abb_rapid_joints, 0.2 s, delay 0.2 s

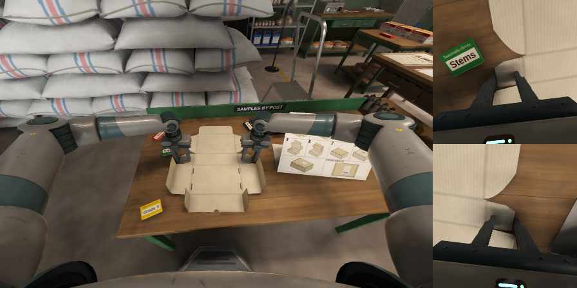R joints 77 35 -101 96 79 -70 63, 602 -170 14, 0 6 -100, 0 -100 -6, 50. L joints 75 36 -98 97 77 -72 63, 599 176 14, 0 -6 -100, 1 -100 6, 50. Torso joints 751. Base. Head 0 49. Camera 134 0 673, 66 0 -75, 0 -100 0
T_ROB_R: MoveAbsJ [77.2,35.2,-100.9,96.1,78.9,-69.8,63.1], vmax, fine, tool0;
T_ROB_R: g_MoveTo 50.2;
T_ROB_L: MoveAbsJ [75.1,36.3,-97.7,96.8,77.3,-71.9,63.2], vmax, fine, tool0;
T_ROB_L: g_MoveTo 50.4;
Set_torso [751.3];
Set_base [0.0,0.0,0.0];
Set_head [0.1,48.8];

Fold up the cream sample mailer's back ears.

T_ROB_R: MoveAbsJ [77.2,34.6,-100.7,96.1,78.8,-70.0,63.5], vmax, fine, tool0;
T_ROB_R: g_MoveTo 50.0;
T_ROB_L: MoveAbsJ [75.0,35.6,-97.5,96.6,77.3,-71.9,63.5], vmax, fine, tool0;
T_ROB_L: g_MoveTo 49.8;
Set_base [0.0,-0.1,0.0];
Set_head [-0.1,48.7];
